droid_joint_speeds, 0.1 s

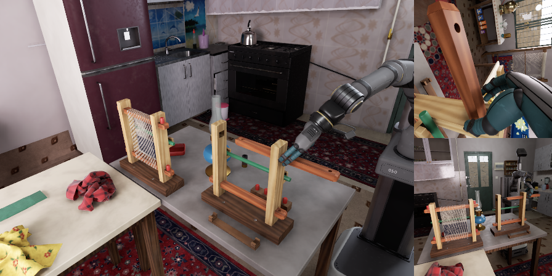R joints 28 39 16 61 -35 39 -12, 639 -251 1101, 0 -54 -84, 100 1 0, 46, tips 13 10 105, 18 69 106, 3 68 105. Torso joints 570. Base. Camera 1281 45 1532, -64 -61 -47, -68 73 -4

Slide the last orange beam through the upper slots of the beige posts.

[-0.32, -0.26, -0.15, 0.39, -0.17, -0.03, 0.45, 0.43, 0.000, 0.000, 0.000, 0.000, 0.000, 0.000, 0.000, 0.000, 0.000, 0.000, 0.000, 0.000, 0.00]
